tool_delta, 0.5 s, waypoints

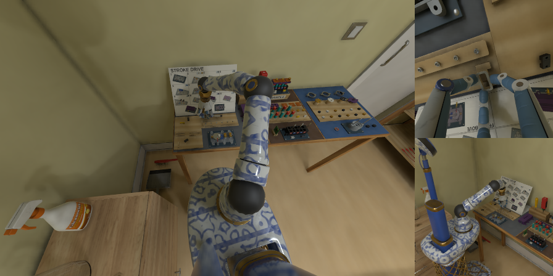R -10 699 628, 1 100 6, -74 -3 67, 26, tips 0 -20 146, 17 10 146, -20 11 146. Base. Head -14 57. Camera 728, 0 84 54, 100 0 0

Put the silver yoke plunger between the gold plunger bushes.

R501497480500500500485t500509496i487492494m513492494 B500500500 E499500
